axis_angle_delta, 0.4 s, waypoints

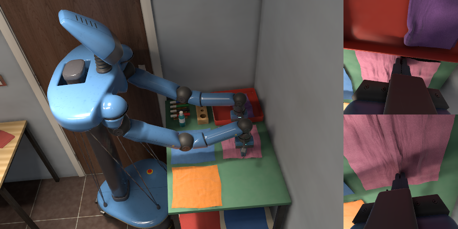R 698 -172 794, 0 -1 -100, 100 -5 0, 2. L 706 27 797, 0 0 -100, 100 -5 0, 6. Base. Camera 418 -1282 2217, -5 72 -69, 99 -3 -11

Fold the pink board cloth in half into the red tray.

right position: 0.0 -0.1 -0.2; rotation: 0.74 0.53 -0.42 0.2; gripper: 0.2
left position: -0.3 0.0 0.9; rotation: -0.26 -0.97 0.03 0.1; gripper: 3.8
base: 0.0 0.0 0.0
